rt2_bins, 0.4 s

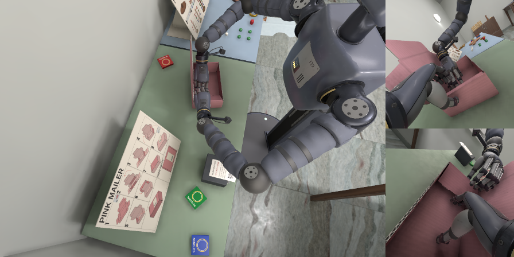R 443 -178 16, 2 3 -100, 3 100 3, 96, tips 16 -10 123, 21 105 125, 4 105 126, -13 107 122, -28 104 103. L 452 -63 80, -1 -57 -82, 1 82 -57, 49, tips 15 -14 125, 21 -78 125, 4 -78 125, -12 -79 122, -27 -80 109. Base. Camera 546 470 973, -3 -38 -92, -100 6 1

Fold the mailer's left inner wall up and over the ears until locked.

0 128 128 128 128 128 128 29 128 128 127 128 128 128 127 130 127 128 128 128 128 128 128 128 128 122 164 128 129 160 128 121 127 128 131 128 128 130 128 128 132 128 128 133 128 128 128 128
